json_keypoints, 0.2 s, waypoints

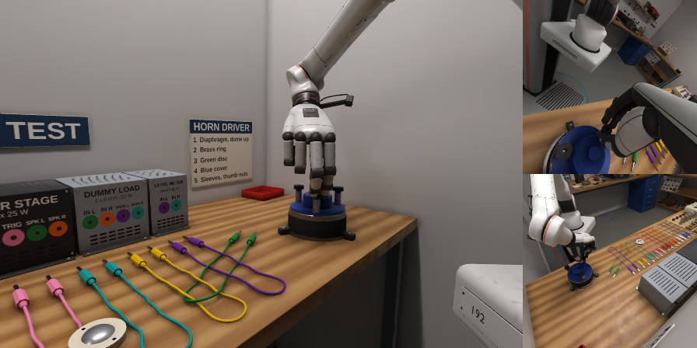R 322 -378 917, 0 1 -100, 0 100 1, 19, tips 21 46 177, 34 85 178, 9 87 178, -14 57 93, -30 56 85. Base. Camera 422 260 1038, 4 -99 -14, -100 -4 0
{"arm": {"points": [322.3, -379.1, 1037.4, 322.3, -398.0, 917.2, 322.4, -358.6, 917.5], "thumb": [21.2, 45.6, 176.6], "index": [33.7, 85.4, 177.7], "middle": [9.2, 87.1, 178.1], "ring": [-13.8, 57.3, 93.4], "little": [-30.4, 55.7, 84.5]}, "base": [0.0, 0.0, 0.000]}

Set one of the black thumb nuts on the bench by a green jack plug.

{"arm": {"points": [323.0, -378.9, 1036.8, 326.4, -389.0, 916.7, 319.2, -367.0, 916.9], "thumb": [22.2, 54.5, 173.6], "index": [32.7, 82.1, 177.2], "middle": [9.2, 83.6, 176.5], "ring": [-13.8, 57.3, 90.0], "little": [-29.4, 56.7, 80.6]}, "base": [0.0, 0.1, 0.000]}
